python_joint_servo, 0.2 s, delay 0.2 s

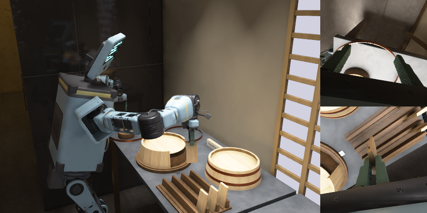R joints 131 71 -110 104 93 -100 49, 421 -452 245, -5 -15 -99, -31 -94 16, 10. L joints 103 87 -94 108 -91 84 -68, 372 500 133, 0 -2 -100, 100 2 0, 88. Torso joints 486. Base. Camera -301 -1572 884, 42 85 -32, 89 -45 -1
right.servo_j([2.293, 1.238, -1.916, 1.817, 1.630, -1.746, 0.862])
right.gripper.move(0.010)
left.servo_j([1.790, 1.523, -1.640, 1.880, -1.591, 1.460, -1.194])
left.gripper.move(0.088)
torso.move(0.486)
base.move(0.000, 0.000, 0.000)

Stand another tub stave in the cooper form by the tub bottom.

right.servo_j([2.245, 0.976, -1.887, 1.776, 1.664, -1.611, 0.482])
right.gripper.move(0.000)
left.servo_j([1.797, 1.528, -1.634, 1.886, -1.589, 1.467, -1.194])
torso.move(0.484)
